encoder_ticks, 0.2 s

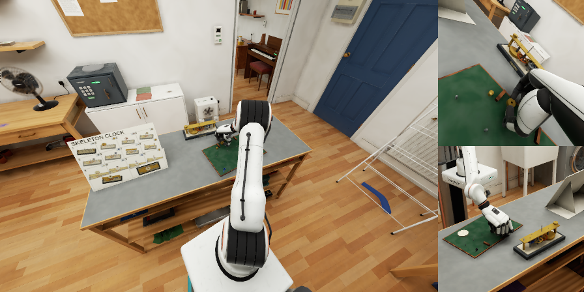R joints 38 45 89 45 41 -107, 661 -315 11, 0 0 -100, 97 26 0, 6, tips 25 48 154, 25 90 156, 9 61 99, -14 57 89, -30 57 80. Torso joints 535. Camera 11 113 783, 60 -36 -72, -52 -86 0
2478,2561,3055,2565,2515,825,6,25,48,154,25,90,156,9,61,99,-14,57,89,-30,57,80,535

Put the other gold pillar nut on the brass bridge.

2478,2558,3055,2561,2517,829,0,26,52,152,26,86,154,9,61,95,-14,58,86,-29,58,77,535
